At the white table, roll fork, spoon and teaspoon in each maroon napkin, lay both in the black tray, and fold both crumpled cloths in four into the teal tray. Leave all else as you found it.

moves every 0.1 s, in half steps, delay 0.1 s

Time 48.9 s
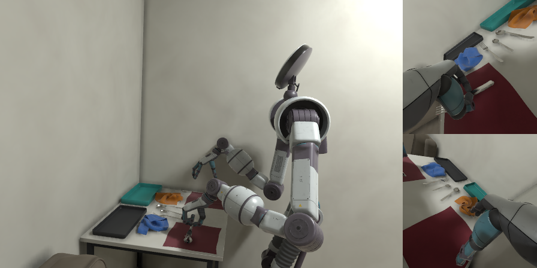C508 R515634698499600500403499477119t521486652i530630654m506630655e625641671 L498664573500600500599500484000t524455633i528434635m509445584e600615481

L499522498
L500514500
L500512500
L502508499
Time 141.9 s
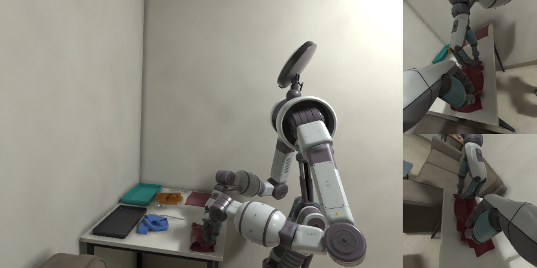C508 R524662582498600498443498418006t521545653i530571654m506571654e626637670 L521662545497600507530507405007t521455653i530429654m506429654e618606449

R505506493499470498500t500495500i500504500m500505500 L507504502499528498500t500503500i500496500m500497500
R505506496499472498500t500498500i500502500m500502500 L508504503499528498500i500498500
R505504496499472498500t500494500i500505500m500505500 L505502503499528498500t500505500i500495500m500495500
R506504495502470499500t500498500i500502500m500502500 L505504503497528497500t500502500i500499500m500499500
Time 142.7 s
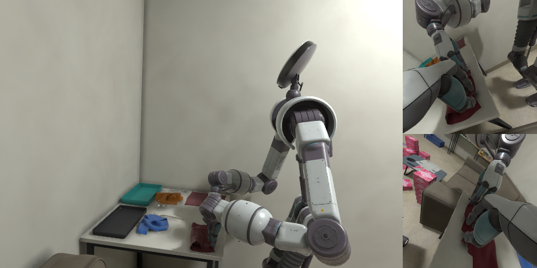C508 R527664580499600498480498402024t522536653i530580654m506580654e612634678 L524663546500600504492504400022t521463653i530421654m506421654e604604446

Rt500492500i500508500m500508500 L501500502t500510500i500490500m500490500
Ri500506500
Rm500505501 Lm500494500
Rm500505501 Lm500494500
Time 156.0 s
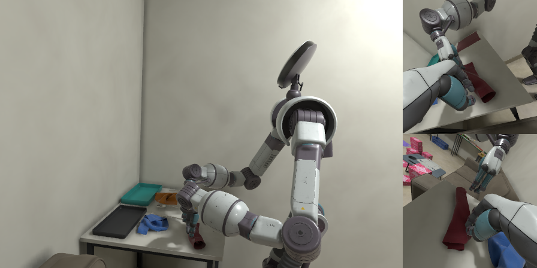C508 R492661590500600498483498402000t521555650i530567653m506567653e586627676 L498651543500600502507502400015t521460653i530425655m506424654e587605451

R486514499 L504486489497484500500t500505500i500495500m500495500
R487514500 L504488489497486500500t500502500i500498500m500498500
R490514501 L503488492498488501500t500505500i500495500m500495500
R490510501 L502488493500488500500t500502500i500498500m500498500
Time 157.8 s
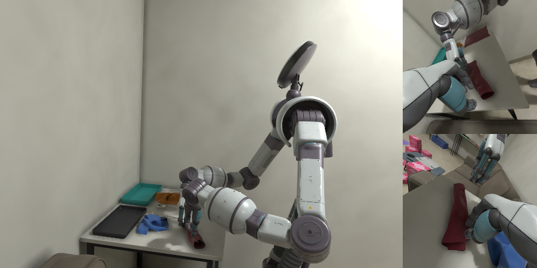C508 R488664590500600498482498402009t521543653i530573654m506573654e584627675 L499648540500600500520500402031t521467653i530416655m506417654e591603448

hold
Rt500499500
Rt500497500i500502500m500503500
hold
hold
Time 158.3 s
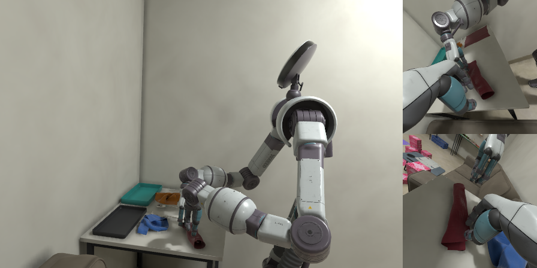C508 R488664590500600498482498402016t521540653i530576654m506576654e584627675 L499648540500600500520500402031t521467653i530416655m506417654e591603448

Ri500501500
Rt500498500i500503500m500502500
hold
hold
R498498501
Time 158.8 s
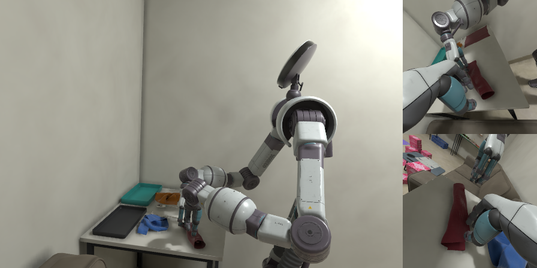C508 R488664590500600498482498402021t521538653i530579654m506579654e584627675 L499648540500600500520500402031t521467653i530416655m506417654e591603448

R497492503t501499500e499502496
R495484504
R496480501
R495476504500502500500t500498500i500501500m500502500
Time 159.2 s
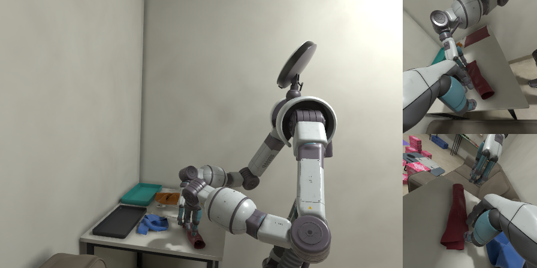C508 R488662590500600498482498402022t521537653i530579654m506579654e583626675 L499647540500600500520500402031t521467653i530416655m506417654e591603448

R503468521502512499500i500502500
R511458541503524500500
R516454552503530500500t500497500i500503500m500503500
R519454550502530499500
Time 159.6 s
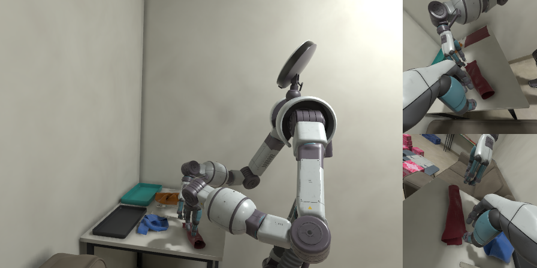C508 R489654597499600499469499405026t521535653i530581654m505581654e587626679 L499648540500600500520500402031t521467653i530416655m506417654e591603448

R511470535502520499500
L499500498
hold
R499500498
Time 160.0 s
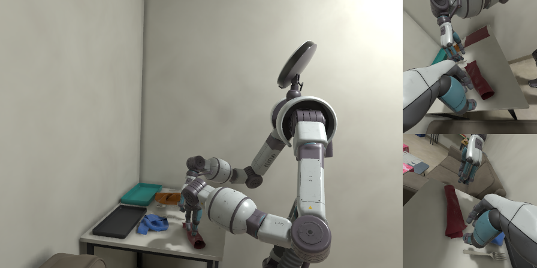C508 R491650602500600500461500408030t521533653i530583654m505583654e590627682 L499648540500600500520500402031t521467653i530416655m506417654e591603447

L501500502500498500500t500499500i500501500m500501500
R501498504500504500500 L504500507500492500500
R502498509500508500500 L506500516500486500500t500498500i500502500
R503498513500510500500 L508500525500478500500
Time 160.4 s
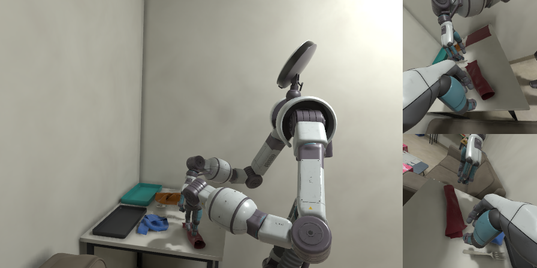C508 R491650602500600500458500409030t521533653i530583654m505583654e591627682 L500648541500600500525500403029t521467653i530417655m506418654e592604448

R502498514500512500500 L511502528500472500500t501494499i500504499m500502499
R501498517500514500500 L512502529500468500500t500499500i500503500m500503500
R503498516500514500500 L510502531500468503500t500499500m500501500
R501498517501514502500 L509504529500468503500t500495499i500504499m500502500
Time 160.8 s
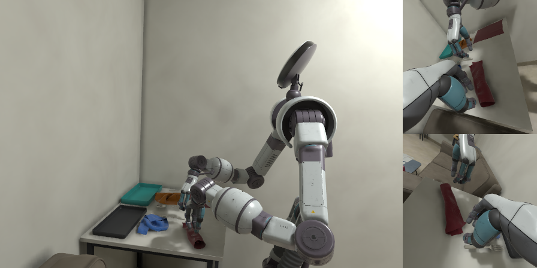C508 R491649606500600500450500414030t521533653i530583654m505583654e594627684 L502648547500600500546500411023t522464653i530421655m506420654e598609452

R503498516500516500500 L511506528500468500500t500500501i500502500
R503498516500516500500 L509508526500470500500t500497500i500503500m500504500
R503498516500514500500 L508510525500470500500t500498501i500502501m500504501e536542548
R501496517501514502500 L508508525498468501500t500496500i500503500m500504500e537542553
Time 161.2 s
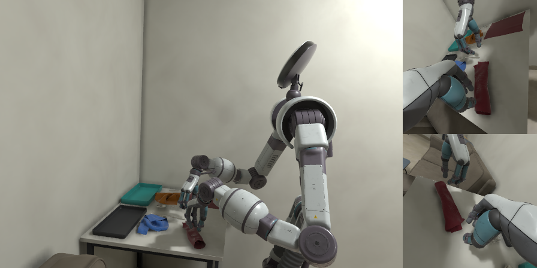C508 R492649609500600500441500419030t521533653i530583654m505583654e598628684 L503650552500600500564500423018t522461653i530424655m506423654e604617461

R503496519500514500500 L508508525498468501500m500500499e535540554
R504498517500514500500 L505508525498470501500t499500500m500501500
R503500516500514500500 L505512522500470500500t500497500i500502500m500503500
R501498517501514502500 L504512520500468500500t500497499i500502499m500501500
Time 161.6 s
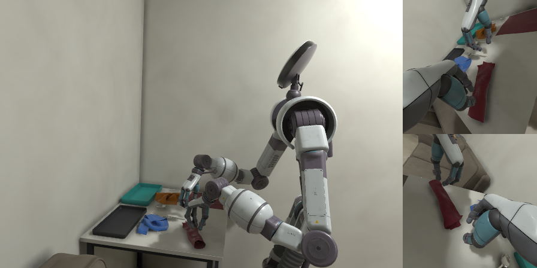C508 R493648613500600500433500426030t521533653i530583654m505583654e602629684 L505652557501600500580500440013t521459653i530426654m506425654e611625472

R501496517501516502500e518508493 L503512519498468501500t500499500i500501500m500501500
R503498516500516500500e519508492 L503514519498470501500t500499500
R503498516500514500500 L504518517498470501500t500495498i500503499m500502499
R501496517500512500500 L502518514498470501500t500501500i499500500m500501500
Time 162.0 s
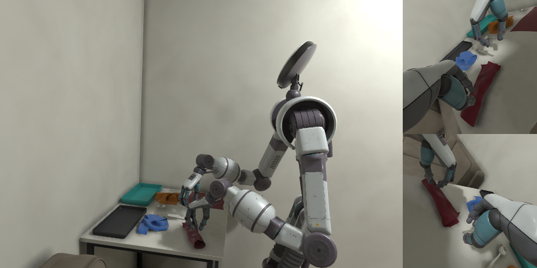C508 R493647617500600500424500435030t521533653i530583654m505583654e606630684 L505655561500600500593500462007t522454652i530429654m506426654e618632485

R503500513500512500500 L503520513498472501500t500499500i500501500
R502500512500510500500 L502516512500478500500t500496499i500503499m500501500
R501498507500508500500 L501512507500484500500t501489497i500507498m500503499
R500498506 L500508503t500502501i500499501m500500501
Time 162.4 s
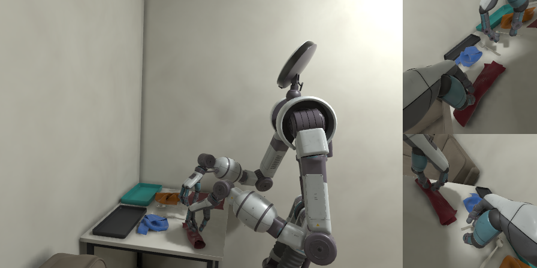C508 R493647619500600499420500439030t521533653i530583654m505583654e608631683 L506658563500600501597500476001t522451651i530431653m506428654e623635495

L501504502498496501500t500503501i500497501m500500501
Lt499507502
L500500500
Li500499501
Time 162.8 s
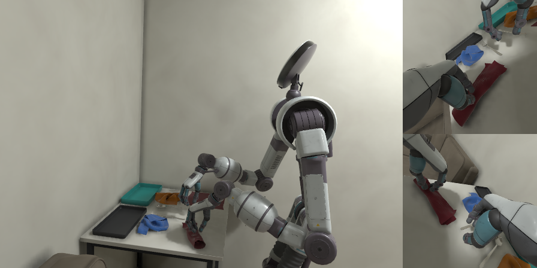C508 R493647619500600500420500440030t521533653i530583654m505583654e608631683 L506658563500600500597500478008t521456653i530429654m506427655e624636497

L499504498
L500506500
L500506500
hold
hold
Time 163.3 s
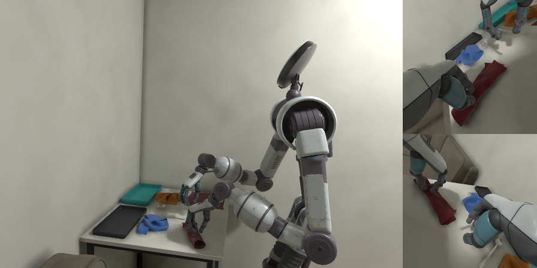C508 R493647619500600500420500440030t521533653i530583654m505583654e608631683 L506659563500600500597500477008t521456653i530428655m506427655e624635497

hold
L500504500
L500506500
hold
hold
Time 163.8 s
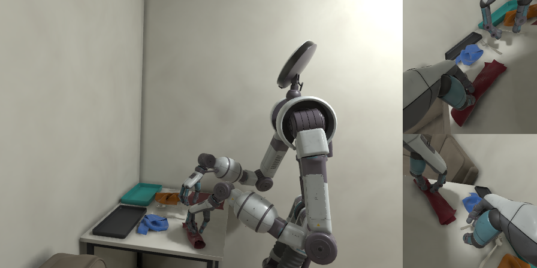C508 R493647619500600500420500440030t521533653i530583654m505583654e608631683 L506660563500600500597500477008t521456653i530428655m506427655e625635496

hold
L500504500
L500508500
hold
hold
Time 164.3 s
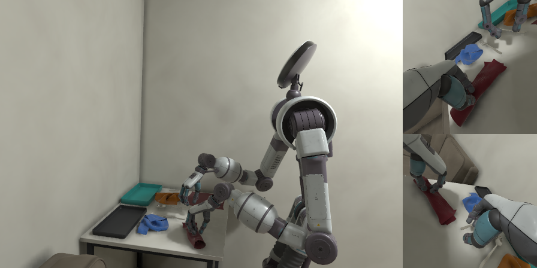C508 R493647619500600500420500440030t521533653i530583654m505583654e608631683 L506661563500600500597500477008t521456653i530428655m506427655e625635497

hold
L500502500
L500506500
hold
hold
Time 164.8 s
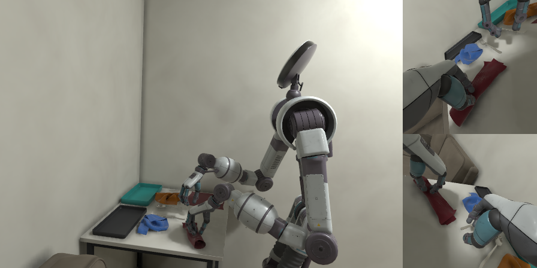C508 R493647619500600500420500440030t521533653i530583654m505583654e608631683 L506662563500600500597500477008t521456653i530428655m506427655e625635497

L500500500
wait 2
L500504500
L500506500
hold
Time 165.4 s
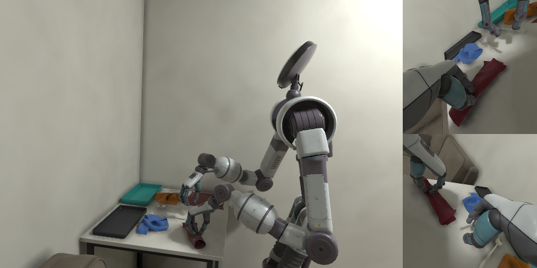C508 R493647619500600500420500440030t521533653i530583654m505583654e608631683 L506662563500600500597500477008t521456653i530428655m506428655e625635497

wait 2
L496502498
L493502498i500499500
L490502498
L489502499
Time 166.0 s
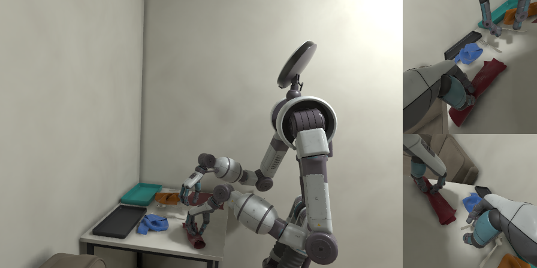C508 R493647619500600500420500440030t521533653i530583654m505583654e608631683 L505662563500600500597500477008t521456653i530428655m506428655e624635497

L489502499i500499500
L489502499t501500501
L490502498
L489502496i500499500
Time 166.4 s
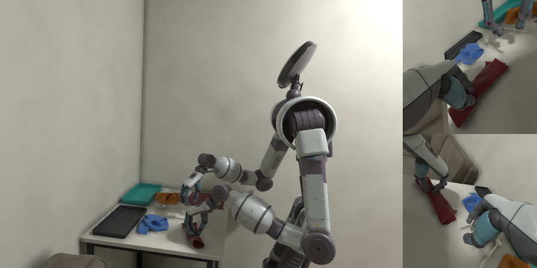C508 R493647619500600500420500440030t521533653i530583654m505583654e608631683 L503662563500600500597500477009t521457654i530428654m506428655e622636497

L487502498
L487502498t500499500
L489502499
L489502499t500499499
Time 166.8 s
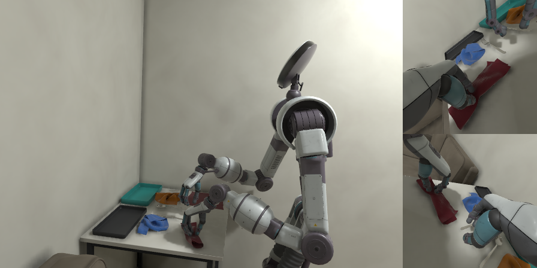C508 R493647619500600500420500440030t521533653i530583654m505583654e608631683 L500662562500600500597500477009t522457654i530428654m506428655e620636497

L489502499
L489502499
L489502499m500500499
L490502498
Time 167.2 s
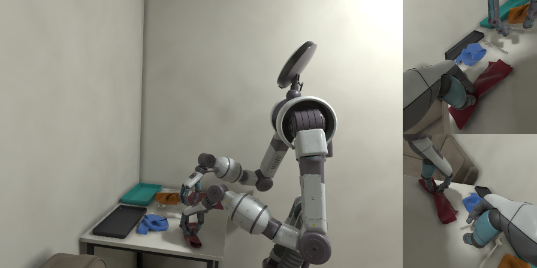C508 R493647619500600500420500440030t521533653i530583654m505583654e608631683 L498663562500600500597500477008t522456653i530428654m506428655e618636497

L493502498
hold
Lt499499500m500500501
hold
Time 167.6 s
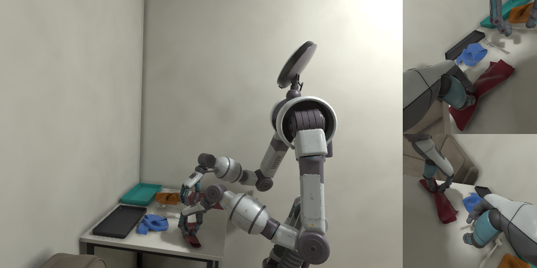C508 R493647619500600500420500440030t521533653i530583654m505583654e608631683 L497663562500600500597500477008t521456653i530428654m506428654e618636497

hold
L496502501
L492502499i500500501
L489502499
L490502498i500501500
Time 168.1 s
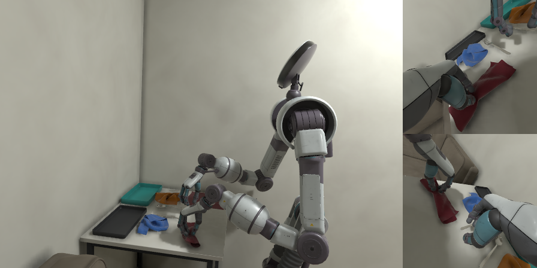C508 R493647619500600500420500440030t521533653i530583654m505583654e608631683 L495663562500600500597500477008t521456653i530427655m506428655e616636497

L490504498
L490504498
L487504498
L487504498t500500499
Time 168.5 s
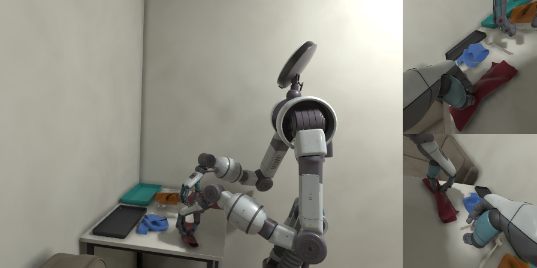C508 R493647619500600500420500440030t521533653i530583654m505583654e608631683 L494663561500600500597500477008t521456653i530428655m506428654e615636497

L487504498
L490504498
L494502500
Lt501500500
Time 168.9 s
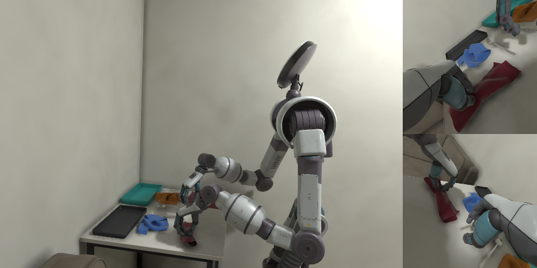C508 R493647619500600500420500440030t521533653i530583654m505583654e608631683 L492663561500600500597500477008t521456652i530428655m506428655e613636497

hold
Lt501499501
L500500500
L500486500
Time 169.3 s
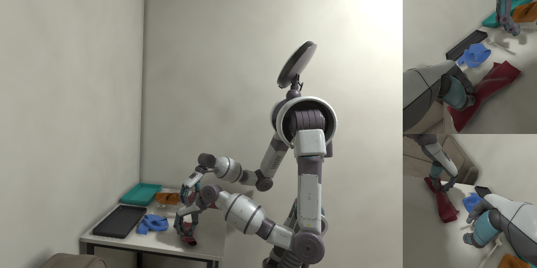C508 R493647619500600500420500440030t521533653i530583654m505583654e608631683 L492663561500600500597500477008t521456653i530428655m506428655e613636497

L500474500t501502500i500498500m500498500
L503470503500498500500t500506500i500494500m500495500
L510474505500494500500t500501500i500499500m500499500
L511478507500492500500t500503500i500497500m500497500
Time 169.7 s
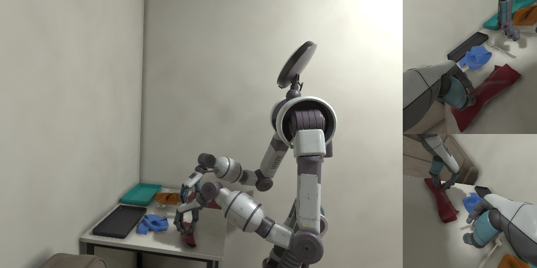C508 R493647619500600500420500440030t521533653i530583654m505583654e608631683 L492658562500600500598500479015t521459653i530425655m506425655e612637498

L512478505500492500500t500501500m500499500
L511478507500492500500t500505500i500495500m500495500
L511480507499492498500t500501500i500499500m500499500
L507486505t500504500i500497500m500497500
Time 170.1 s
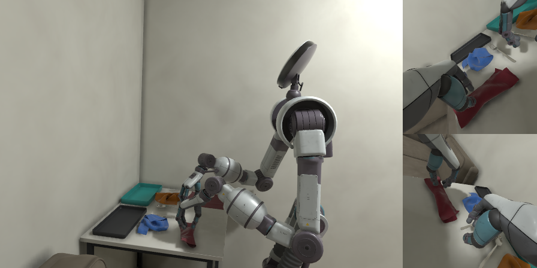C508 R493647619500600500420500440030t521533653i530583654m505583654e608631683 L495653563500600500599500485020t521462653i530422655m506422655e613638502

L503496500500498500500t500506500i500495500m500495500
Lt500509500i500491500m500491500
Lt500511500i500489500m500489500
L500500500
